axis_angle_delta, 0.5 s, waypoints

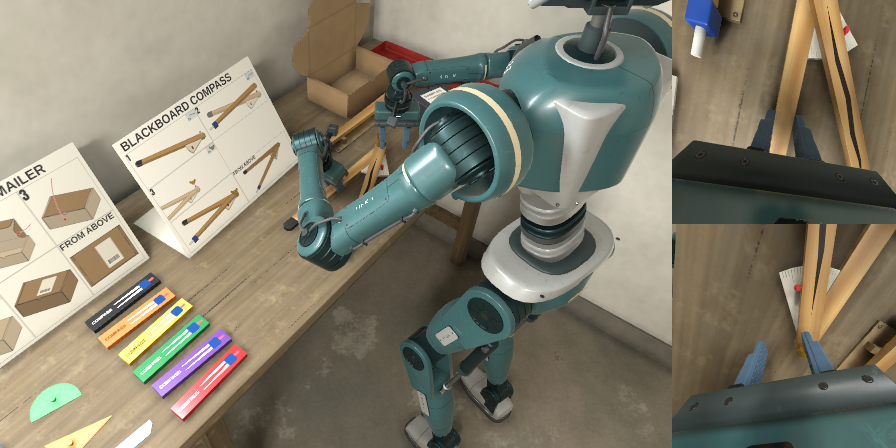R 471 -30 47, 0 0 -100, 60 80 0, 49. L 460 175 19, 10 -41 -90, -97 -24 0, 26. Base. Camera -357 776 976, 54 -40 -74, -59 -80 0

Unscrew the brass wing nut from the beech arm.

right position: 2.7 -3.6 -0.1; rotation: -0.01 0.05 -1.00 8.4; gripper: 4.8
left position: 0.0 0.0 -0.9; rotation: 0.92 0.32 0.25 0.7; gripper: 0.0
base: 0.0 0.0 0.0
